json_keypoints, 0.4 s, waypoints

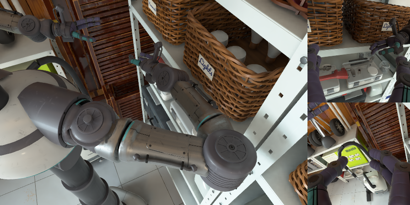R 299 -137 386, 54 81 -23, 70 -58 -41, 25, tips 0 -18 96, 8 18 97, -8 18 97. L 306 -6 446, 39 -92 -7, -92 -40 4, 83, tips 0 50 96, 8 -49 97, -8 -49 97. Camera -135 -371 801, 56 24 -79, 36 -93 -3
{"right": {"points": [234.5, -234.1, 413.9, 283.5, -123.8, 395.2, 314.8, -149.9, 377.0], "thumb": [0.0, -18.4, 95.9], "index": [7.6, 17.5, 96.6], "middle": [-7.6, 17.5, 96.6]}, "left": {"points": [258.8, 104.3, 454.1, 258.7, -26.2, 447.7, 353.4, 14.8, 443.7], "thumb": [0.0, 50.0, 96.0], "index": [7.6, -49.4, 96.7], "middle": [-7.6, -49.4, 96.7]}}

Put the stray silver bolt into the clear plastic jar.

{"right": {"points": [203.4, -249.7, 306.2, 292.0, -168.9, 283.0, 307.8, -205.1, 261.2], "index": [7.6, 17.6, 96.3], "middle": [-7.6, 17.6, 96.3]}, "left": {"points": [258.7, 104.3, 454.2, 258.6, -26.2, 447.7, 353.3, 14.8, 443.8]}}
